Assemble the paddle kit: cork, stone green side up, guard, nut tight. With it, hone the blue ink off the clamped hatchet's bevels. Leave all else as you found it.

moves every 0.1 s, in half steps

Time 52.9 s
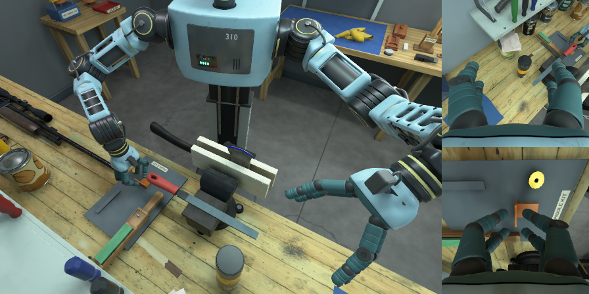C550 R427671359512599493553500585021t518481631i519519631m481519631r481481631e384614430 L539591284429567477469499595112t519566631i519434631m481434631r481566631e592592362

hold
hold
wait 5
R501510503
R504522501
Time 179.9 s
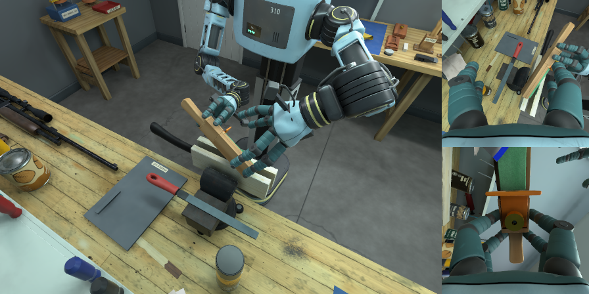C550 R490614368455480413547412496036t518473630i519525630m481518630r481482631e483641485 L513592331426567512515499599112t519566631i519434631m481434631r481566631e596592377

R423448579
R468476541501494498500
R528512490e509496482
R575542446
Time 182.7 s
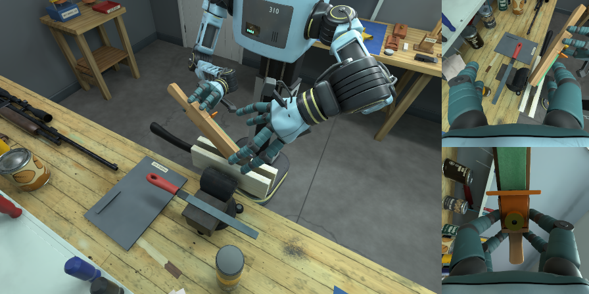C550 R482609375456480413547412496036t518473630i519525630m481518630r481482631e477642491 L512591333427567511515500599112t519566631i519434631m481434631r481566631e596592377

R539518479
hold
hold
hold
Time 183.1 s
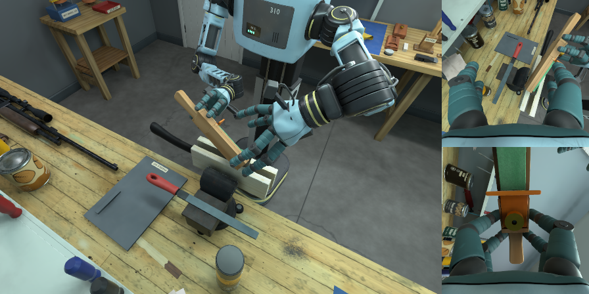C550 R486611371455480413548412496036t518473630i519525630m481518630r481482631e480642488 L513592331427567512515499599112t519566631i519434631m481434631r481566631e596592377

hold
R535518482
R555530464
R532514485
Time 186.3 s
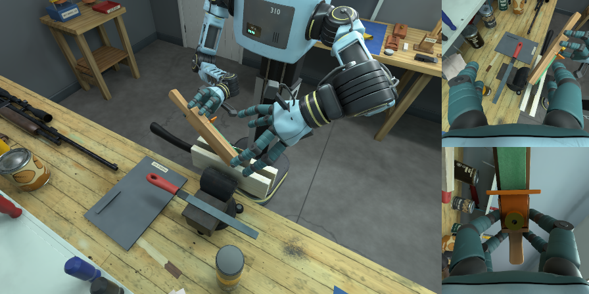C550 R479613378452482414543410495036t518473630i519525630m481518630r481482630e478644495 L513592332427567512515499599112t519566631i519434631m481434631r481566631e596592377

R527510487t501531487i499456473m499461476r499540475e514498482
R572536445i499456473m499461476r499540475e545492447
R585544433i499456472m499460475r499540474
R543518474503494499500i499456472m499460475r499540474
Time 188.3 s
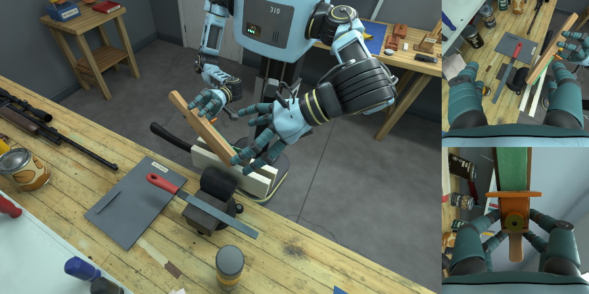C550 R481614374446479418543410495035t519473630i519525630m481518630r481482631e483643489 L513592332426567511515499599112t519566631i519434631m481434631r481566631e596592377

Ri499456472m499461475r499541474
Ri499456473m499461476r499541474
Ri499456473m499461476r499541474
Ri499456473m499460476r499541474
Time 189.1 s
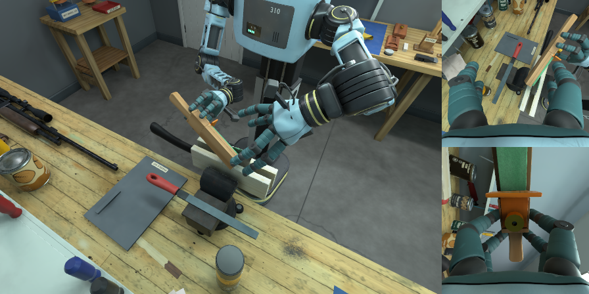C550 R481614374447479418543410495035t519473630i519525630m481518631r481482631e483643489 L513591332427567511515499599112t519566631i519434631m481434631r481566631e596592377

hold
R499496504
hold
hold
R532514485505488498500
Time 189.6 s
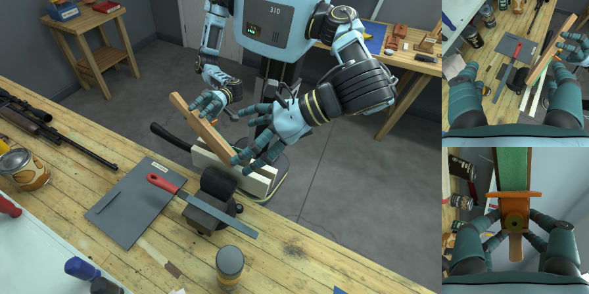C550 R481614374447479418543410495035t519473630i519525630m481518631r481482631e483643489 L513591332427567511515499599112t519566631i519434631m481434631r481566631e596592377

R554526474510480497500
R529512497510480497500
R480486535
R439462571
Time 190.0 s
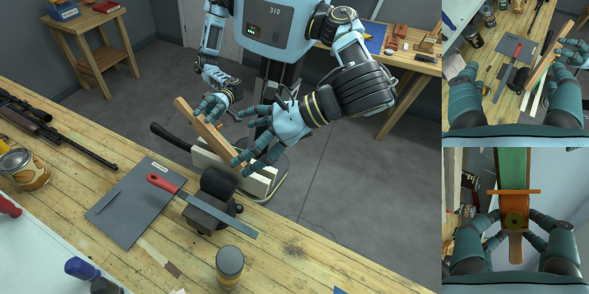C550 R483616373453484413542410494036t519473630i519525630m481518630r481482631e483643490 L513592331427567512515499599112t519566631i519434631m481434631r481566631e596592377

R429454581
R472476543500494500500e465498529
R528508490
R572536445
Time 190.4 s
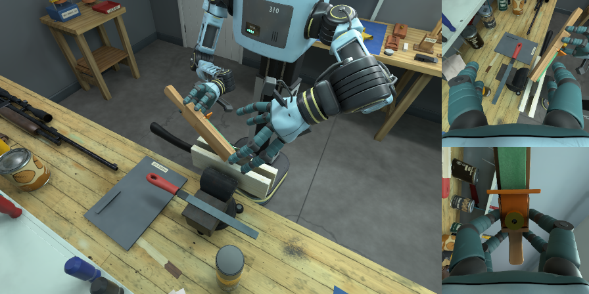C550 R479613378453483413543410495036t519473630i519525630m481518630r481482631e478644495 L512591333427567511515500599112t519566631i519434631m481434631r481566631e596592377

R585544433
R543518474
R487486527
R439462571e440506558
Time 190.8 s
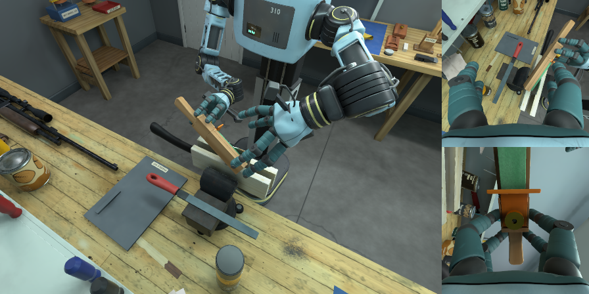C550 R484616373454483413543410494036t519473630i519525630m481518630r481482631e483643490 L513592331426567512515499599112t519566631i519434631m481434631r481566631e596592377

R426454582
R470478542
R526510489
R572536443
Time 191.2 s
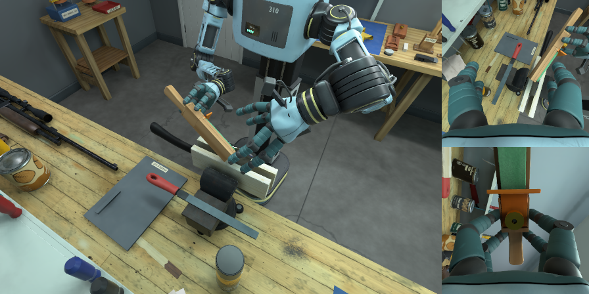C550 R478613378453483413543410495036t519473630i519525630m481518630r481482631e478644496 L512591333427567511515500599112t519566631i519434631m481434631r481566631e596592377

R585542433
R543518474e513494477
R487486527
R439460571
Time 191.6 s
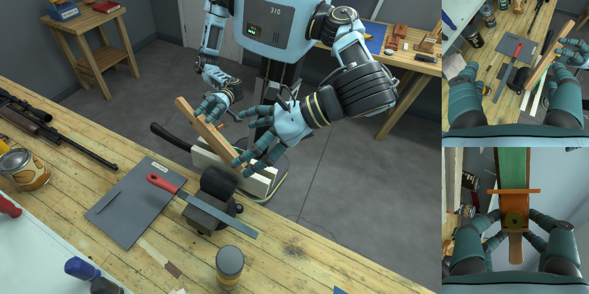C550 R484616373454483413543410494036t519473630i519525630m481518630r481482631e483643490 L513592331426567512515499599112t519566631i519434631m481434631r481566631e596592377

R427454581
R470478542
R527510487
R572536445503494499500
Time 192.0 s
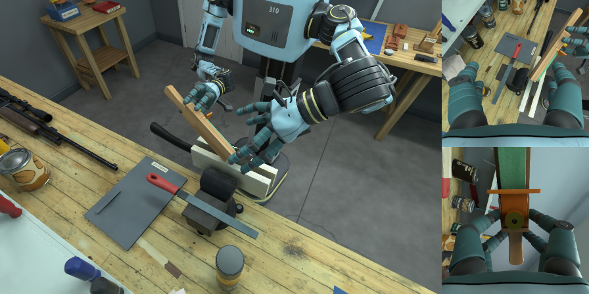C550 R479613378453483413543410495036t519473630i519525630m481518630r481482631e479644496 L512591333427567511515500599112t519566631i519434631m481434631r481566631e596592377

R585542433e545490442
R543518474
R485486526
R439460571
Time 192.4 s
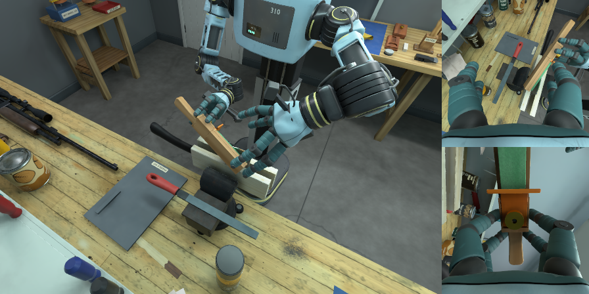C550 R483616373454484413543410494036t519473630i519525630m481518630r481482631e483644490 L513592331427567512515499599112t519566631i519434631m481434631r481566631e596592377

R426454582
R470478542
R527510487
R572536443e541492447
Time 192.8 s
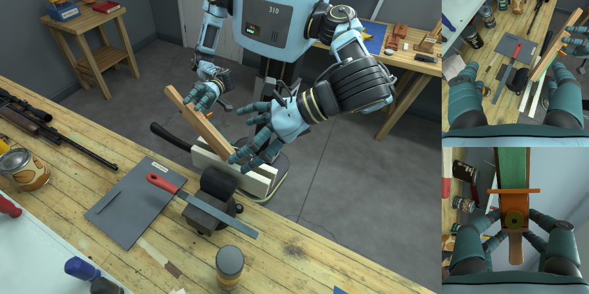C550 R479613378454484413543410494036t519473630i519525630m481518630r481482631e479644496 L512591333427567511515500599112t519566631i519434631m481434631r481566631e596592377

R585542433
R543518474
R484486528
R439462571
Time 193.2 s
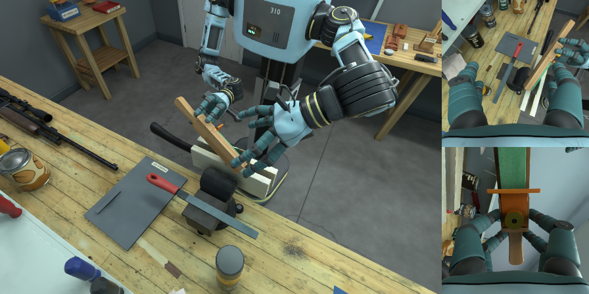C550 R483616373454484413543410494036t519473630i519525630m481518630r481482631e483644490 L513592331426567512515499599112t519566631i519434631m481434631r481566631e596592377

R426454582
R470478542
R527510487e507496483
R572536443
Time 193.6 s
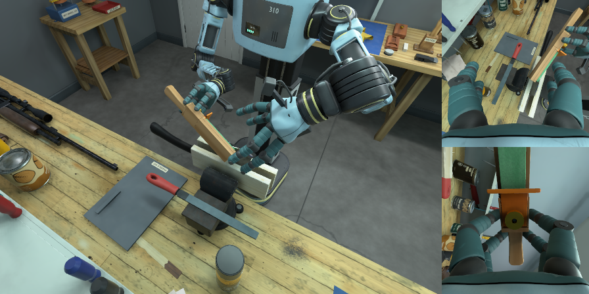C550 R479613378454484413543410494036t519473630i519525630m481518630r481482631e479644496 L512591332427567511515500599112t519566631i519434631m481434631r481566631e596592377

R583542432
R541518473503492499500
R484486528
R439460571
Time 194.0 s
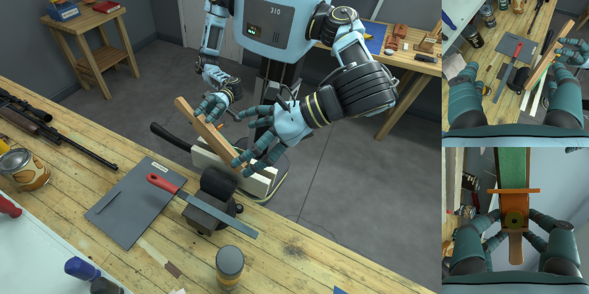C550 R483616373455484412543410494036t519473630i519525630m481518630r481482631e483644491 L513592331426567512515499599112t519566631i519434631m481434631r481566631e596592377

R426454582
R470478542
R523508492e505496487
R544520470
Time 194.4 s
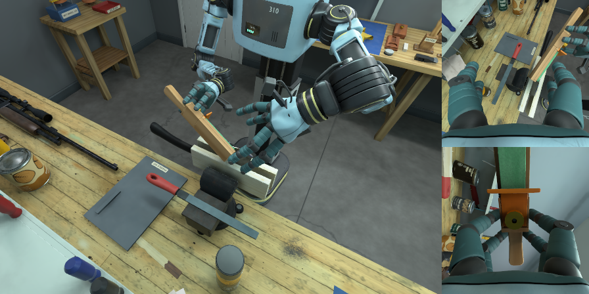C550 R478613378455484412543410495036t519473630i519525630m481518630r481482631e479645496 L512591332427567511515500599112t519566631i519434631m481434631r481566631e596592377

R538516476
hold
hold
hold
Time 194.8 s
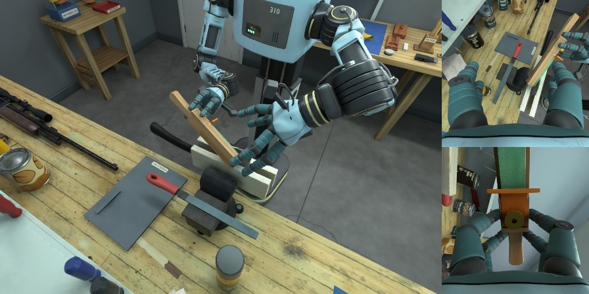C550 R481614375455484412543410494036t519473630i519525630m481518630r481482631e481644493 L513592332427567511515499599112t519566631i519434631m481434631r481566631e596592377

hold
R533514481
R554526463
R530512484
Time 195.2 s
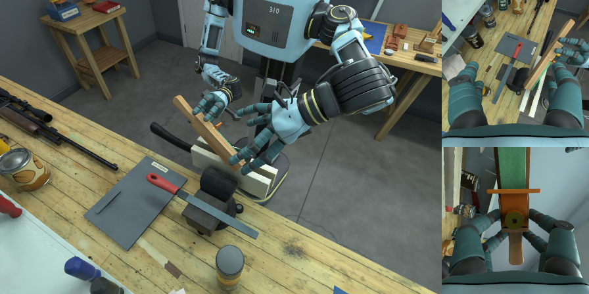C550 R485617372454483413543410495036t519473630i519525630m481518630r481482631e484644491 L512591332427567511515499599112t519566631i519434631m481434631r481566631e596592377

R484486528
R441462567e440506558
R429456581
R468478541
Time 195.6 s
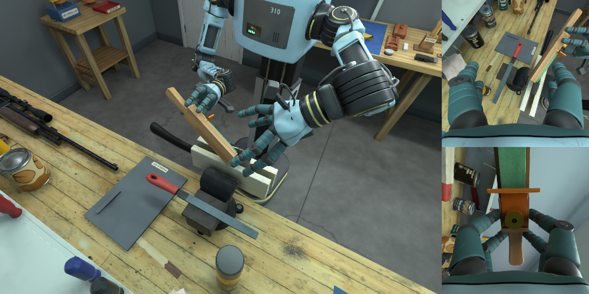C550 R477612379455484412543410494036t519473630i519525630m481518630r481482631e479644496 L513592332427567512515499599112t519566631i519434631m481434631r481566631e596592377

R524510488
R572534445
R585542433
R543518474e513494479
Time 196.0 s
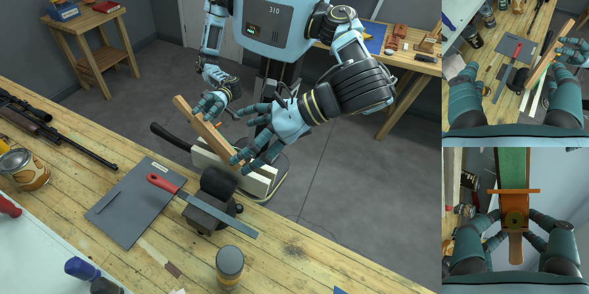C550 R485617371454484413543410495036t519473630i519525630m481518630r481482631e484644491 L513592332427567511515499599112t519566631i519434631m481434631r481566631e596592377

R485486526
R439462571
R426454582
R470478542
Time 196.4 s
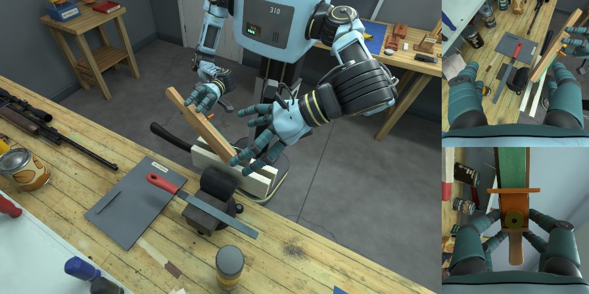C550 R477612379455484412543410494036t519473630i519525630m481518630r481482631e479645496 L513591332427567511515499599112t519566631i519434631m481434631r481566631e596592377

R527510487
R572536443
R585542433503492499500e545490442
R543518474
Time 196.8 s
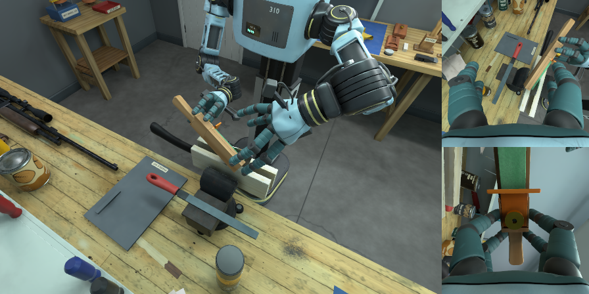C550 R485617371455484412543410495036t519473630i519525630m481518630r481482631e484644491 L513592332427567511515499599112t519566631i519434631m481434631r481566631e596592377

R488488523503494499500
R456472545498500499500
R448464539496508500500
R443446529494508504500
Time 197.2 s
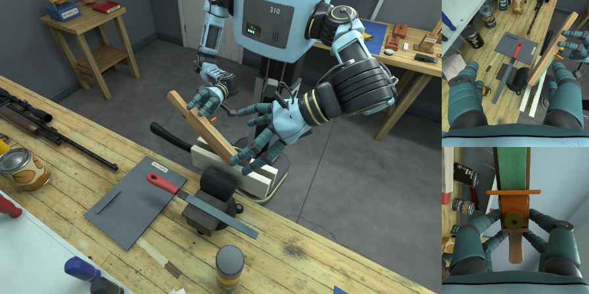C550 R479613376453483414543410495036t519473630i519525630m481518630r481482631e482644493 L513591332427567511515499599112t519566631i519434631m481434631r481566631e596592377

R438424525496504509500
R432408524499498513500e436478503
R431404526501494513500e427472505
R442414526502494512500i500457474e434472504
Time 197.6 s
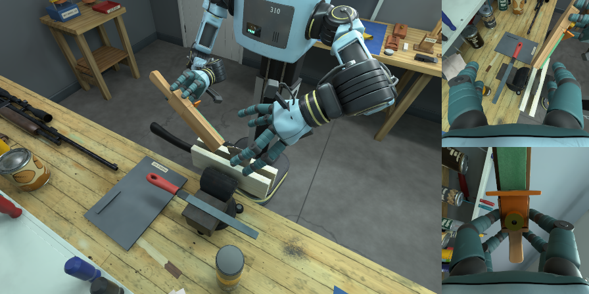C550 R468599379455480413549413495035t519473630i519525630m481518630r481482631e473642494 L513592332427567511515499599112t519566631i519434631m481434631r481566631e596592377

R456432523501496509500e450476501
R476458516e472484500
Re487492499
hold
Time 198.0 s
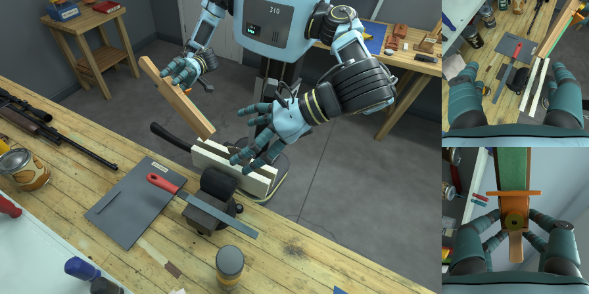C550 R464592381457479412552415495035t519473630i519525630m481518630r481482631e467638495 L513591332427567511515499599112t519566631i519434631m481434631r481566631e596592377

hold
hold
hold
hold
hold
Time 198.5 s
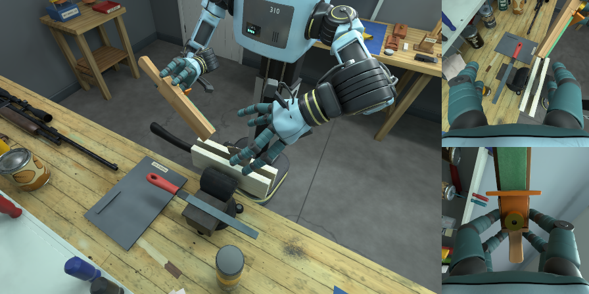C550 R464592381457479413552415495035t519473630i519525630m481518630r481482631e467638495 L513591332427567511515499599112t519566631i519434631m481434631r481566631e596592377

R498496506
hold
hold
R498498506
hold
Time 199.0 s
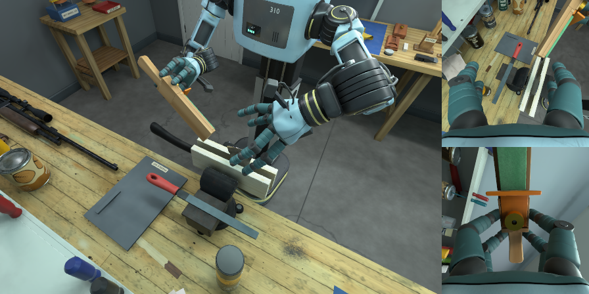C550 R464592382457479412552415495035t519473630i519525630m481518630r481482631e466638495 L513591332427567511515499599112t519566631i519434631m481434631r481566631e596592377

hold
hold
R516506493
R534516479500496500500
R560528464500492500500
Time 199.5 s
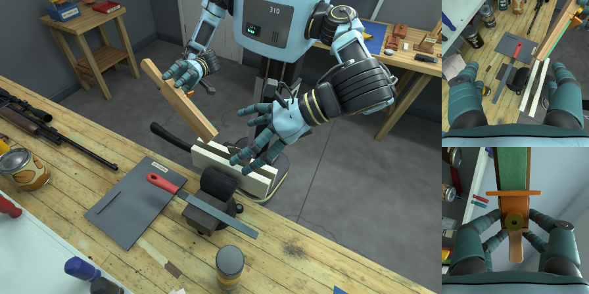C550 R467594379457479412553415495035t519473630i519525630m481518630r481482631e468639494 L513591332427567511515499599112t519566631i519434631m481434631r481566631e596592377

R578538451502490501500
R590544441502488501500e548502457
R598548438504488501500e549496453
R596548444506486500500
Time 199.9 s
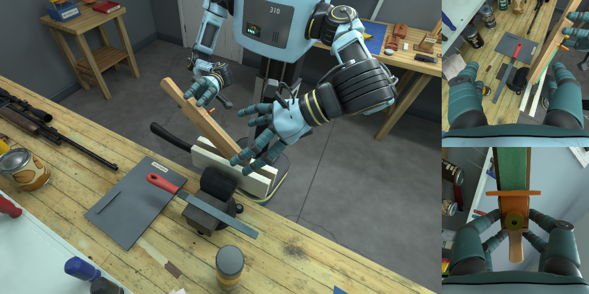C550 R482602369463480409554416497035t519473630i519525630m481518630r481482631e476640488 L513591332427567511515499599112t519566631i519434631m481434631r481566631e596592377

R589546456507484499500
R570538476509482499500
R553530491509482499500
R554534483
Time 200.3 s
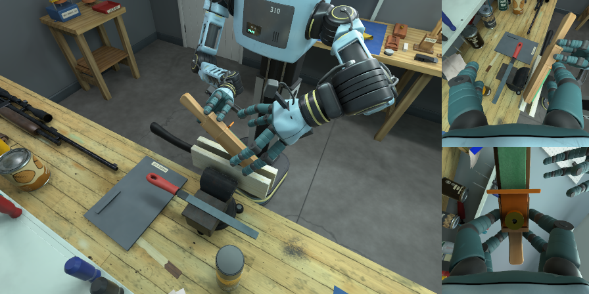C550 R493608364471484406554416498036t519473630i519525630m481518630r481482631e480639484 L513591332427567511515499599112t519566631i519434631m481434631r481566631e596592377

R560540474
R531516493
R485484526
R444454555e432500535
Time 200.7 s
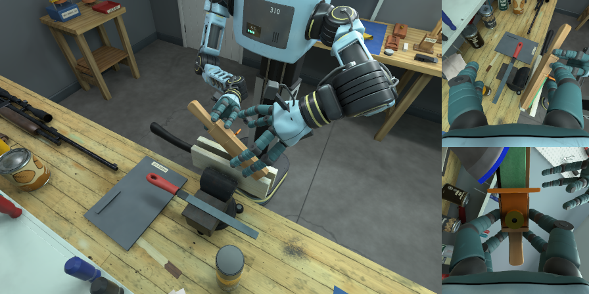C550 R496610362471484405554416497036t519473630i519525630m481518630r481482631e484639482 L513592331426567512515499599112t519566631i519434631m481434631r481566631e596592377

R427446563
R466474536
R521512496
R567542462503494499500
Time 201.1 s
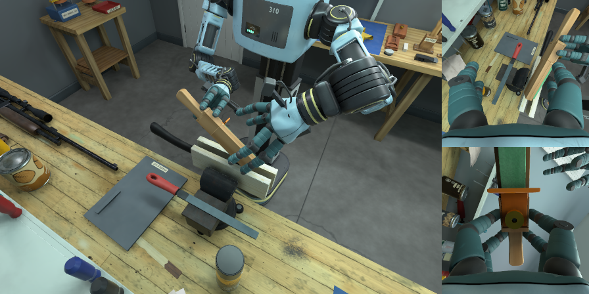C550 R491607366471484406554416498036t519473630i519525630m481518630r481482631e478640486 L512591332427567511515500599112t519566631i519434631m481434631r481566631e596592377

R581550453
R541522484
R484484524e468498515
R438454557e430498534
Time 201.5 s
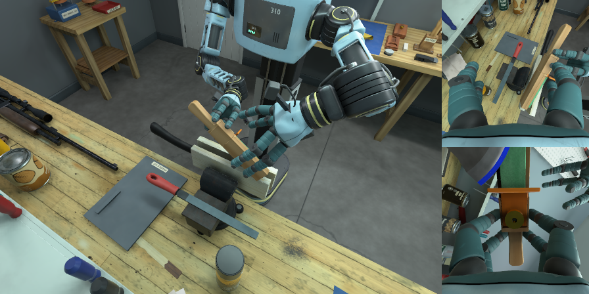C550 R496610362472485405554416498036t519473630i519525630m481518630r481482631e484640483 L513592331426567512515499599112t519566631i519434631m481434631r481566631e596592377

R425446565
R467474534
R524512494
R569542461
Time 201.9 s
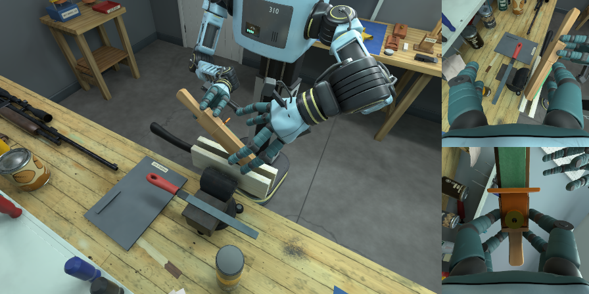C550 R491607366472484405554416498036t519473630i519525630m481518630r481482631e478640486 L512591332427567511515500599112t519566631i519434631m481434631r481566631e596592377

R581552453
R539522483
R482484523e466498514
R436454556
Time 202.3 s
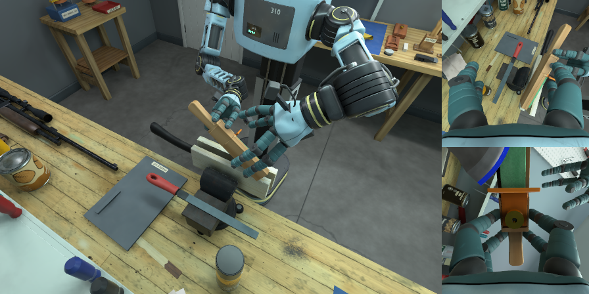C550 R496610362472485405554416498036t519473630i519525630m481518630r481482631e485640483 L513592331426567512515499599112t519566631i519434631m481434631r481566631e596592377

R425446565
R467474534
R524512494
R569542461
